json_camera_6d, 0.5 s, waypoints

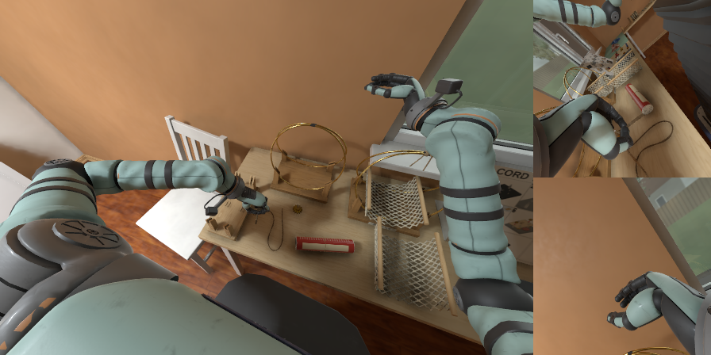R 244 -213 427, -78 -41 48, 61 -67 42, 19, tips 13 24 105, 17 55 105, 3 55 106. L -26 111 579, 8 64 76, -100 3 8, 0, tips 15 -33 91, 16 -43 92, 5 -38 54. Base. Head 24 49. Camera 1464, -2 -63 -78
{"right": {"position": [0.244, -0.213, 0.427], "rotation": [-0.149, -0.616, -0.773, 0.611, -0.672, 0.418], "gripper": 0.019, "thumb": [0.013, 0.024, 0.105], "index": [0.017, 0.055, 0.105], "middle": [0.003, 0.055, 0.106]}, "left": {"position": [-0.026, 0.111, 0.579], "rotation": [-0.026, 0.766, -0.643, -0.997, 0.031, 0.077], "gripper": 0.000, "thumb": [0.015, -0.033, 0.091], "index": [0.016, -0.043, 0.092], "middle": [0.005, -0.038, 0.054]}, "base": [0.000, 0.000, 0.000], "head": [0.416, 0.851]}

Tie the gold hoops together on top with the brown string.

{"right": {"position": [0.244, -0.213, 0.427], "rotation": [-0.149, -0.616, -0.773, 0.611, -0.672, 0.418], "gripper": 0.019, "thumb": [0.013, 0.024, 0.105], "index": [0.017, 0.055, 0.105], "middle": [0.003, 0.054, 0.105]}, "left": {"position": [-0.017, 0.065, 0.561], "rotation": [0.141, 0.723, -0.676, -0.962, 0.263, 0.080], "gripper": 0.000, "thumb": [0.016, -0.040, 0.087], "index": [0.018, -0.036, 0.088], "middle": [0.005, -0.038, 0.053]}, "base": [0.000, 0.000, 0.000], "head": [0.416, 0.851]}
